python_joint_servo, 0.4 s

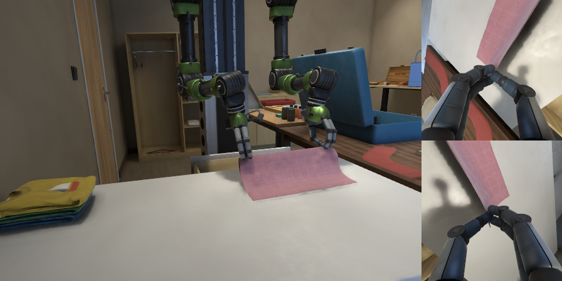R joints -8 -8 105 14 -99 31, 479 -158 895, 55 -5 -83, 75 -41 52, 0, tips 0 -6 145, 12 2 146, -12 3 146. L joints -9 -4 101 14 -100 24, 503 136 896, 55 -4 -83, -80 -31 -51, 0, tips 0 6 145, 12 -3 146, -12 -2 146. Torso joints 748. Base. Camera 1226 -517 1149, -92 30 -24, 32 95 -4
right.servo_j([-0.135, -0.136, 1.831, 0.239, -1.722, 0.536])
right.gripper.move(0.000)
right.move_thumb(0.000, -0.006, 0.145)
right.move_index(0.012, 0.002, 0.146)
right.move_middle(-0.012, 0.003, 0.146)
left.servo_j([-0.150, -0.062, 1.758, 0.250, -1.747, 0.415])
left.gripper.move(0.000)
left.move_thumb(0.000, 0.006, 0.145)
left.move_index(0.012, -0.003, 0.146)
left.move_middle(-0.012, -0.002, 0.146)
torso.move(0.748)
base.move(0.000, 0.000, 0.000)

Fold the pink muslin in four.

right.servo_j([-0.151, -0.195, 1.806, 0.253, -1.696, 0.548])
right.move_thumb(0.000, 0.016, 0.131)
right.move_index(0.012, -0.016, 0.136)
right.move_middle(-0.012, -0.014, 0.137)
left.servo_j([-0.153, -0.123, 1.739, 0.254, -1.729, 0.414])
left.move_thumb(0.000, -0.017, 0.131)
left.move_index(0.012, 0.016, 0.136)
left.move_middle(-0.012, 0.014, 0.137)
